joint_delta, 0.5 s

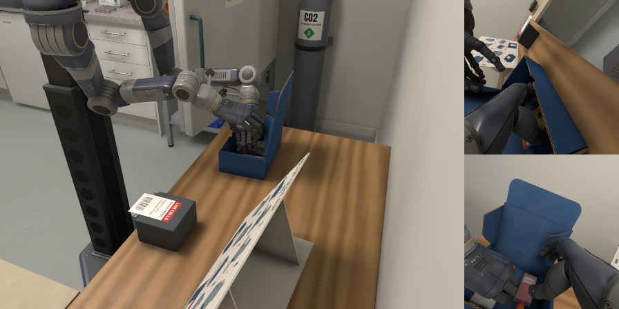R joints -99 34 90 104 -17 -50 1, 483 30 939, 25 33 -91, 97 -1 26, 66, tips 15 7 124, 21 87 125, 5 88 125, -13 87 122, -28 89 109. L joints 18 14 -16 84 42 -86 -94, 454 124 818, 22 -1 -98, -1 100 -1, 75, tips 15 -2 125, 20 -92 125, 4 -92 125, -13 -93 121, -27 -93 108. Torso joints 641. Base. Camera 764 -920 1507, -28 78 -56, 94 33 -1

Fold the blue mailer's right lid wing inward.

R636424485603689229375501t500500500i500500500m499499500r500500500 L495498494485482514499491t501494500i500504501m500501500r500500500l500498500 T499 B500500500
